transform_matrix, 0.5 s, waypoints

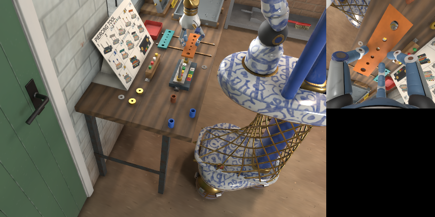R 396 -37 975, -6 1 -100, 100 6 -6, 43, tips 0 -40 146, 16 17 145, -20 15 143. Base. Camera 231 1048 1745, 15 -64 -75, -96 -29 5
matrix: -0.064 0.996 -0.061 0.396 0.998 0.064 0.008 -0.037 0.012 -0.061 -0.998 0.975; gripper: 0.043; thumb: 0.000 -0.040 0.146; index: 0.016 0.017 0.145; middle: -0.020 0.015 0.143
base: 0.000 0.000 0.000

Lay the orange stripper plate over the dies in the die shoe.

matrix: -0.064 0.996 -0.065 0.421 0.998 0.064 0.008 -0.037 0.012 -0.064 -0.998 0.940; gripper: 0.028; thumb: 0.000 -0.021 0.141; index: 0.003 0.002 0.136; middle: -0.015 0.009 0.140
